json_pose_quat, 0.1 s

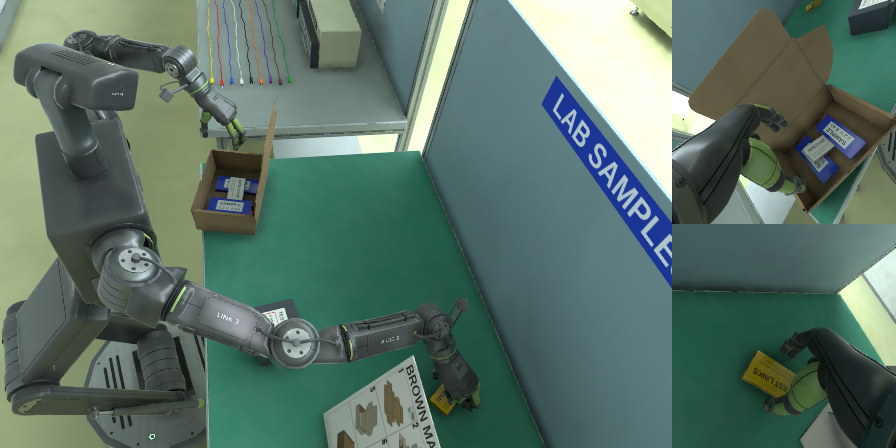R 625 -553 39, 0 0 -100, 39 -92 0, 71, tips 15 4 125, 24 90 126, 6 90 125, -10 40 66, -22 39 59. L 334 252 200, 0 0 -100, -72 70 0, 81, tips 15 1 125, 24 -95 126, 6 -95 125, -10 -41 66, -21 -39 59. Base. Camera 109 -785 1117, 33 55 -77, 91 -41 10
{"right": {"position": [0.625, -0.553, 0.039], "rotation": [0.002, 0.980, 0.198, 0.000], "gripper": 0.071, "thumb": [0.015, 0.004, 0.125], "index": [0.024, 0.090, 0.126], "middle": [0.006, 0.090, 0.125], "ring": [-0.010, 0.040, 0.066], "little": [-0.022, 0.039, 0.059]}, "left": {"position": [0.334, 0.252, 0.200], "rotation": [0.001, 0.389, -0.921, -0.002], "gripper": 0.081, "thumb": [0.015, 0.001, 0.125], "index": [0.024, -0.095, 0.126], "middle": [0.006, -0.095, 0.125], "ring": [-0.010, -0.041, 0.066], "little": [-0.021, -0.039, 0.059]}, "base": [0.000, 0.000, 0.000]}

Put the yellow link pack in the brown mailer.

{"right": {"position": [0.625, -0.554, 0.017], "rotation": [0.003, 0.980, 0.198, 0.002], "gripper": 0.073, "thumb": [0.015, 0.002, 0.125], "index": [0.024, 0.090, 0.125], "middle": [0.006, 0.091, 0.125], "ring": [-0.010, 0.040, 0.067], "little": [-0.021, 0.039, 0.059]}, "left": {"thumb": [0.015, 0.001, 0.124], "index": [0.024, -0.094, 0.126]}}
